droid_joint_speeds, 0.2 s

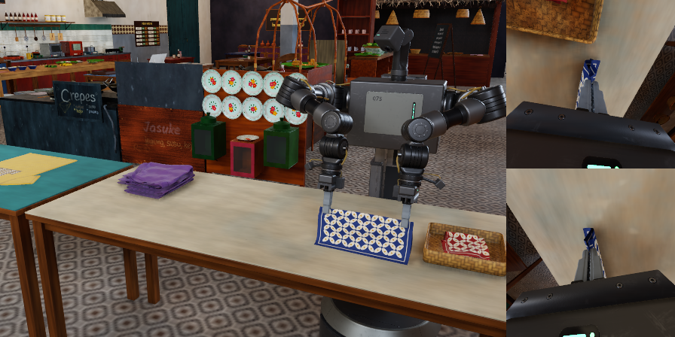R joints 102 11 -114 84 -67 3 76, 611 -117 115, 20 -1 -98, -98 4 -20, 2. L joints 102 13 -115 83 -65 4 69, 620 132 115, 20 0 -98, 98 -3 20, 2. Torso joints 715. Base. Camera 2003 256 689, -87 -40 -29, -42 91 0

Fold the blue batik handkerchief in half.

[-0.05, 0.14, 0.02, 0.64, 0.05, -0.60, 0.45, 1.00, -0.05, 0.17, 0.04, 0.67, 0.07, -0.63, 0.44, 1.00, 0.000, 0.000, 0.000, 0.00]
